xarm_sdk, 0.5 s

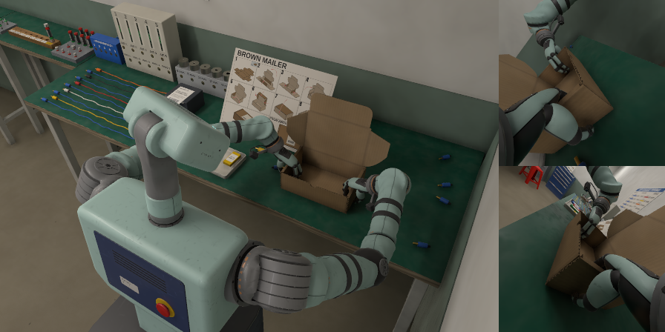R 606 -193 23, 5 14 -99, 33 93 14, 16, tips 8 26 103, 17 52 104, 4 58 105. L 602 31 16, 0 0 -100, -17 99 0, 16, tips 13 -26 103, 19 -54 104, 4 -57 104. Base. Camera -280 -434 1037, 59 42 -70, 54 -84 -5
right.set_servo_cartesian([606.1, -193.5, 23.4, 171.7, -0.2, 160.3])
right.set_gripper_position(170)
right.move_thumb(8.2, 25.9, 102.8)
right.move_index(16.9, 51.6, 104.2)
right.move_middle(3.7, 57.5, 104.5)
left.set_servo_cartesian([602.1, 31.0, 16.3, 180.0, 0.1, -170.5])
left.set_gripper_position(174)
left.move_thumb(12.9, -26.1, 102.8)
left.move_index(19.2, -53.8, 104.2)
left.move_middle(4.1, -56.6, 103.8)
base.move(0.0, 0.0, 0.0)

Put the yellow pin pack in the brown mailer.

right.set_servo_cartesian([606.2, -193.9, 22.5, 171.7, -0.2, 160.3])
right.set_gripper_position(355)
right.move_thumb(12.0, 15.8, 104.4)
right.move_index(17.8, 62.6, 105.2)
right.move_middle(3.7, 62.7, 105.0)
left.set_servo_cartesian([602.0, 30.6, 16.5, 179.9, 0.1, -170.5])
left.set_gripper_position(364)
left.move_thumb(12.9, -15.4, 103.7)
left.move_index(17.4, -62.7, 105.3)
left.move_middle(3.1, -62.4, 105.0)
base.move(-0.1, 0.1, 0.0)
